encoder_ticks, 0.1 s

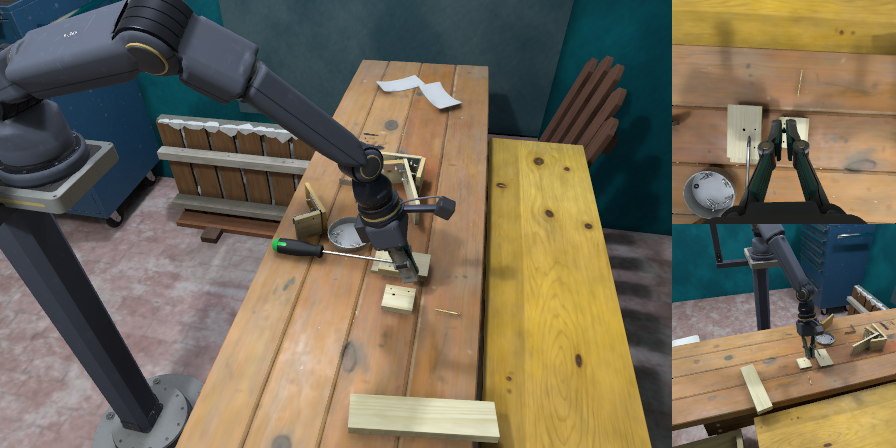R joints 12 68 27 79 -58 26 42, 690 47 63, 34 3 -94, 8 -100 0, 5. Camera 732 -516 668, -21 72 -66, 97 24 -5
2184,2817,2358,2947,1385,2340,2521,5

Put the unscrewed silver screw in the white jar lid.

2187,2810,2363,2950,1389,2346,2516,0
